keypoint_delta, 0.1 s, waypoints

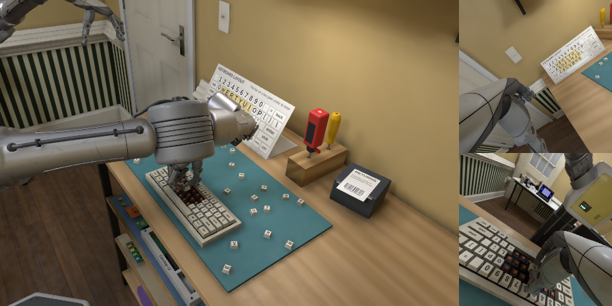R -91 631 719, -4 100 -3, -84 -5 -54, 4, tips 17 36 122, 18 65 124, 7 47 78, -11 44 70. L -398 381 1151, 0 100 0, -80 0 -60, 104, tips 9 10 133, 25 -112 135, 7 -113 135, -11 -113 131. Base. Camera 675, 3 58 81, 100 -5 0

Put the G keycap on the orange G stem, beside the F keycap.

R498508500496499499503500503t500501499i500499499m500500501r500500500 L500500499500500501500499501 B500500500
